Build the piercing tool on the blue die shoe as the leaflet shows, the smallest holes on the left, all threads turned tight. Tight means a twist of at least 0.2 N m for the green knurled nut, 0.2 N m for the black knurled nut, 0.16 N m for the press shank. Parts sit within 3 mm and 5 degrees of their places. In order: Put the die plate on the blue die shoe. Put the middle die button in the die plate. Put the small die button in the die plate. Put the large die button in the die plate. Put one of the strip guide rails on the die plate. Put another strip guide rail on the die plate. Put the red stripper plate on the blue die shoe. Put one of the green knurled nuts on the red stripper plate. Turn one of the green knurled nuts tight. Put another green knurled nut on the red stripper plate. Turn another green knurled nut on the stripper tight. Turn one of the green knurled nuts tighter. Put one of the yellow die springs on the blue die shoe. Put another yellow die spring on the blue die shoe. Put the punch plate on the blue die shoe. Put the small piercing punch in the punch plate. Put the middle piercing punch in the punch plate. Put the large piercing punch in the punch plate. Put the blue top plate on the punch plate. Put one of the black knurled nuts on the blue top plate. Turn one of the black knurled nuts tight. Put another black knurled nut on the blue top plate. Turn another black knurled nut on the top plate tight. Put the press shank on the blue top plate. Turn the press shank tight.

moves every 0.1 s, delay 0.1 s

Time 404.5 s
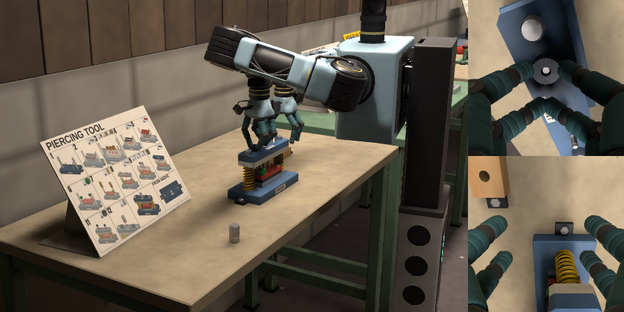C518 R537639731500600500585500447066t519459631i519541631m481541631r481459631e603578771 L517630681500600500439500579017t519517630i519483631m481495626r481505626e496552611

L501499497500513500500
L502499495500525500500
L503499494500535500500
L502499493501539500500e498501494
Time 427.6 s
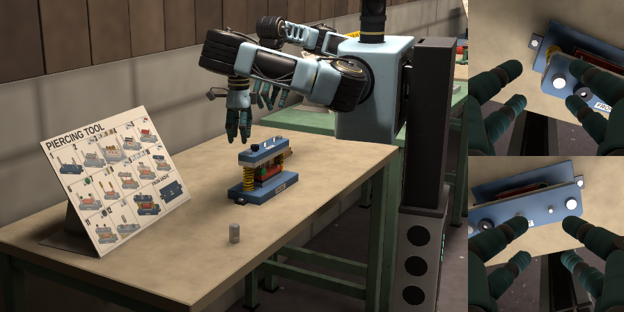C518 R526605701501600500572499569028t518477631i519522631m481522631r481477631e569567761 L502620668500600501520499598039t519527631i519472631m481473631r481527631e494552593

R485506453499440501500 L455499474500440501500
R485515455499445501500 L455499474500440501500
R488530462500456501500 L455500474500442501500
R491543471500468501500 L456500475499445500500
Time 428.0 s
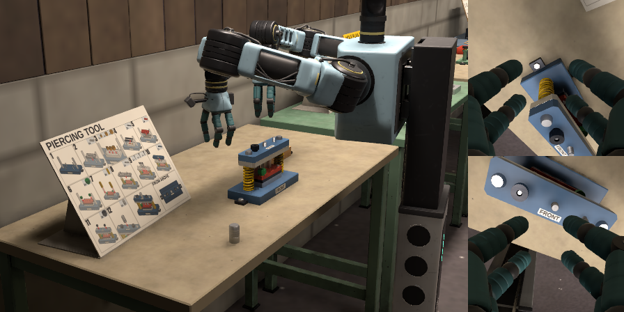C518 R520608685501600500506500600029t518477631i519523631m481523631r481477631e557567751 L485620659500600501448499585039t519527631i519472631m481473631r481527631e495551585

R495544482499480501500 L461499478499454501500
R498537491 L468499482499463501500
R500523497 L479501488499476501500
L488504493500487501500
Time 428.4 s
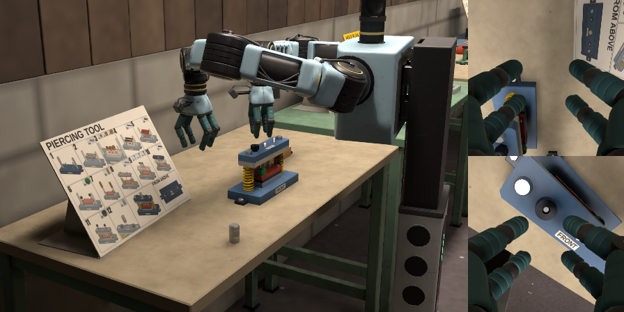C518 R518619679501600501484500599029t518477631i519523631m481523631r481477631e552573746 L474620652500600501415500553039t519527631i519472631m481473631r481527631e495552580

R502504501 L496504497500494501500
L499502499
hold
L501500500500500500500
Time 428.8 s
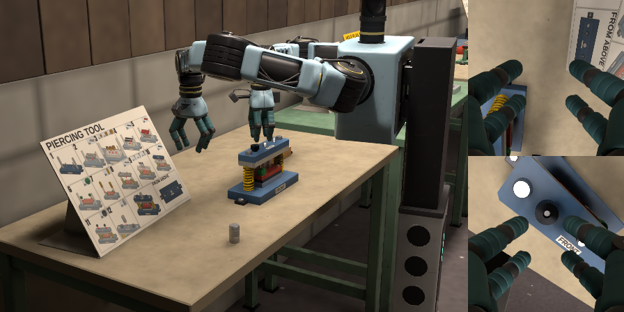C518 R518622679501600500483500599029t518477631i519523631m481523631r481477631e552575747 L470621651500600500409499542039t519527631i519472631m481473631r481527631e495552579

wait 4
R502500501 L502499502
hold
hold
hold
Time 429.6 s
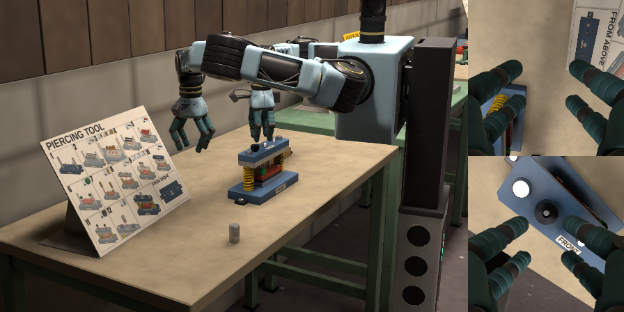C518 R518623679500600500483500599029t518477631i519523631m481523631r481477631e552575747 L470621651500600500409500542039t519527631i519472631m481473631r481527631e495552580

hold
R501504500
R501508500
R501511500
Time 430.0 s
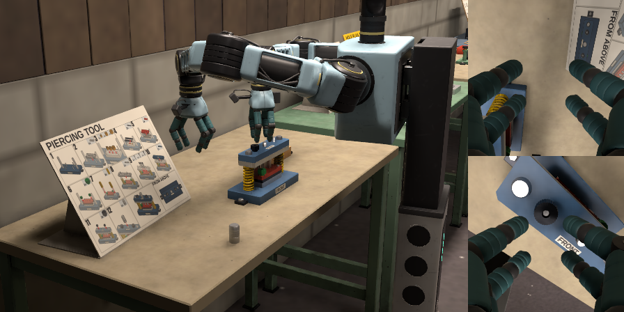C518 R518623679501600500483500599029t518477631i519523631m481523631r481477631e552575747 L470621651500600500409500542039t519527631i519472631m481473631r481527631e495552580

R501511501
R501510501
R501509500
R501509500
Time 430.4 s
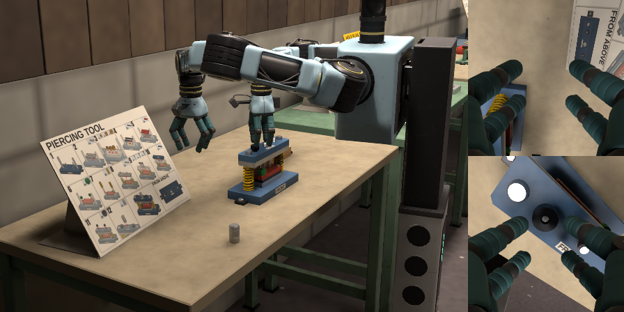C518 R518626679501600500483500599029t518477631i519523631m481523631r481477631e553577747 L470621651500600500409500542039t519527631i519472631m481473631r481527631e495552580

R501509500
R501507500
hold
hold
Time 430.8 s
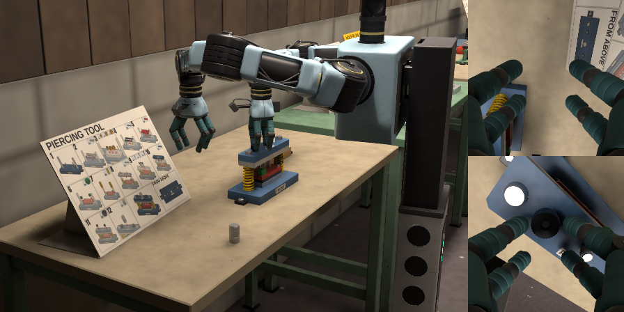C518 R518629679501600500483500599029t518477631i519523631m481523631r481477631e553578747 L470621651500600500409500542039t519527631i519472631m481473631r481527631e495552580

hold
hold
Rt500512500i500489500m500489500r500511500
hold
R502500500t500503499i500498499m500497500r500503500
